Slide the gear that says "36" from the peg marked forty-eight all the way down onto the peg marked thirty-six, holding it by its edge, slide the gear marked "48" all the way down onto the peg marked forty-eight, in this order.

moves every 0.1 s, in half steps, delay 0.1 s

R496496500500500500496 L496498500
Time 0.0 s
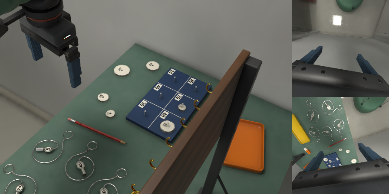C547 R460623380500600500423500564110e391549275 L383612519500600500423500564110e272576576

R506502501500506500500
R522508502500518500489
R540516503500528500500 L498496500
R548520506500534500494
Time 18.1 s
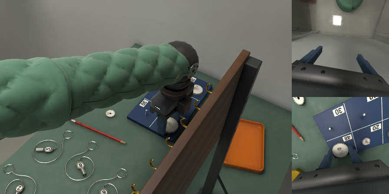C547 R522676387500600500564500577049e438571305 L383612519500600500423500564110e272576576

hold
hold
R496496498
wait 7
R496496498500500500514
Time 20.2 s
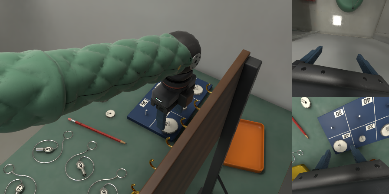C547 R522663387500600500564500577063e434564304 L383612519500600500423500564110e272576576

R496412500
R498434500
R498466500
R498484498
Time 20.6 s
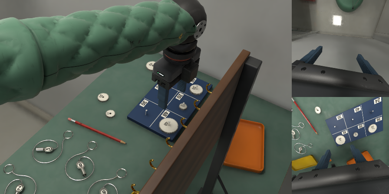C547 R522647387500600500564500577063e431560303 L383612519500600500423500564110e272576576

R496494498
hold
hold
hold
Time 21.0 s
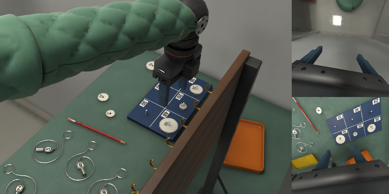C547 R522647387499600500564500577063e431559303 L383612519500600500423500564110e272576576

hold
hold
hold
hold
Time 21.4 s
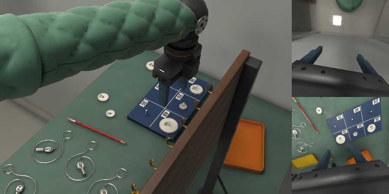C547 R522647387499600500564500577063e431559303 L383612519500600500423500564110e272576576

hold
hold
hold
hold
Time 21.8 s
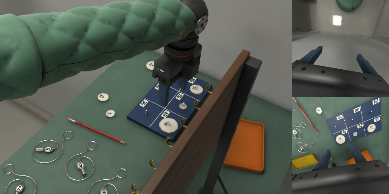C547 R522647387499600500564500577063e431559303 L383612519500600500423500564110e272576576

done
